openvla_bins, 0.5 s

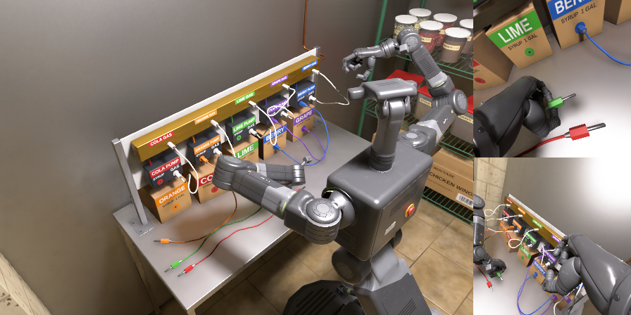R 427 -305 1327, -41 77 49, -88 -47 0, 19, tips 16 23 106, 17 70 108, 6 44 74, -10 40 66, -22 39 59. L 196 135 1524, 23 62 75, 72 41 -56, 3, tips 19 -33 107, 19 -58 107, 6 -44 63, -10 -41 57, -22 -41 52. Base. Camera 1103, -6 -76 -64

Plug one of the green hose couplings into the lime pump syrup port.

128 128 128 128 128 128 49 128 128 128 128 128 128 128 128 128 128 128 128 128 128 128 126 98 93 127 131 96 0 128 128 128 128 128 128 128 128 128 128 127 128 128 127 127 128 128 128
